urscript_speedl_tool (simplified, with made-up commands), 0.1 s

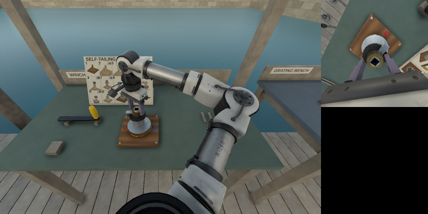R -109 411 431, 0 100 0, -79 0 61, 56. Base. Camera 570, 0 68 74, 100 0 0

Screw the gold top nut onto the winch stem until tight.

speedl(in_tool([0.000, 0.000, 0.000, 0.02, -0.01, -2.07]), a=5)
rq_move(125)
set_base([0.000, 0.000, 0.00])
